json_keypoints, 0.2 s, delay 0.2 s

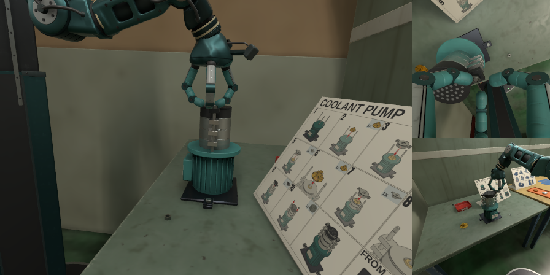R 441 320 229, 0 1 -100, -26 -97 -1, 28, tips 0 -24 137, 19 11 136, -18 11 136. Base. Camera 811 -70 287, -67 70 -23, 71 70 5
{"arm": {"points": [440.6, 318.9, 349.1, 447.1, 343.1, 229.3, 434.6, 296.5, 228.9], "thumb": [0.0, -24.3, 137.3], "index": [19.0, 11.0, 136.0], "middle": [-18.2, 10.5, 136.1]}, "base": [0.0, 0.0, 0.000]}

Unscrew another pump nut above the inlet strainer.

{"arm": {"points": [452.5, 345.2, 348.4, 458.2, 367.7, 228.4, 446.4, 323.4, 228.3], "thumb": [0.0, -20.7, 136.2], "index": [18.9, 10.8, 136.0], "middle": [-18.7, 10.3, 136.3]}, "base": [0.0, 0.0, -0.001]}
